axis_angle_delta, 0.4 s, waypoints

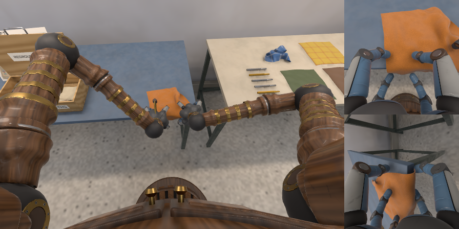R 601 -142 -6, 67 -1 -74, -52 71 -48, 96, tips 0 -57 179, 56 1 179, 1 59 179, -56 0 179. L 577 51 -5, 66 -1 -75, 52 -71 47, 80, tips 0 51 179, 55 0 179, 0 -48 179, -49 0 178. Base. Camera 105 -6 793, 51 -3 -86, -7 -100 0

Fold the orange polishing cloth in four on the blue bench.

right position: -1.1 -0.4 0.4; rotation: 0.76 0.01 -0.65 0.1; gripper: 5.0; thumb: 0.0 1.9 -0.5; index: -2.6 -0.1 -0.8; middle: -0.1 -2.8 -0.7; ring: 2.5 0.0 -0.7
left position: 0.6 0.1 0.7; rotation: 0.89 0.41 0.21 0.1; gripper: 6.9; thumb: 0.0 -0.5 -0.1; index: -0.7 0.0 -0.1; middle: 0.0 0.5 -0.1; ring: 0.5 0.0 0.0
base: 0.0 0.0 0.0
